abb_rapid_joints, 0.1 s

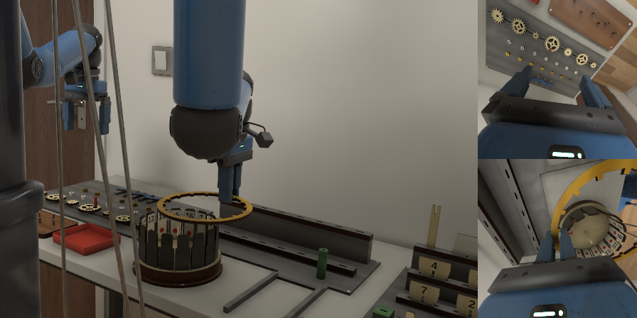R joints -12 -3 105 0 -101 -63, 408 -148 150, 0 0 -100, -97 26 -1, 15. L joints 9 23 84 0 -107 -9, 565 296 224, 0 0 -100, 0 100 0, 94. Torso joints 845. Base. Camera -555 -462 455, 93 29 -22, 31 -95 6
T_ROB_R: MoveAbsJ [-11.8,-3.4,105.2,-0.3,-101.5,-63.4], vmax, fine, tool0;
T_ROB_R: g_MoveTo 14.9;
T_ROB_L: MoveAbsJ [9.4,23.2,83.7,0.0,-106.9,-9.4], vmax, fine, tool0;
T_ROB_L: g_MoveTo 94.0;
Set_torso [845.0];
Set_base [0.0,0.0,0.0];

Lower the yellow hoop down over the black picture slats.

T_ROB_R: MoveAbsJ [-17.6,-0.4,99.4,0.2,-98.7,-57.5], vmax, fine, tool0;
T_ROB_R: g_MoveTo 0.0;
T_ROB_L: MoveAbsJ [9.4,23.2,83.8,0.0,-107.0,-9.4], vmax, fine, tool0;
Set_base [-0.1,-0.1,0.0];
